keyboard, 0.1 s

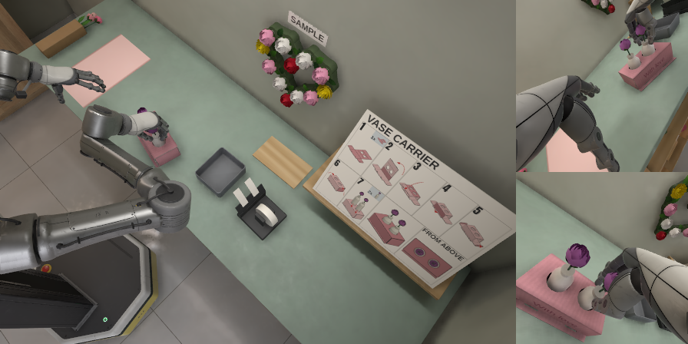R -348 1017 589, 7 100 -1, 83 -6 55, 21, tips 15 29 134, 25 68 136, 7 66 136, -11 61 131. L -617 988 727, 10 99 3, -93 10 -35, 104, tips 8 19 130, 26 -127 128, 6 -132 132, -14 -129 126. Base. Camera 1930, 0 91 40, 100 0 0

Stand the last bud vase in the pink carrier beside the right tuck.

R> z19 thumb -1 -2 0 index 0 2 0 middle 0 3 0 ring 0 6 0 L> x1
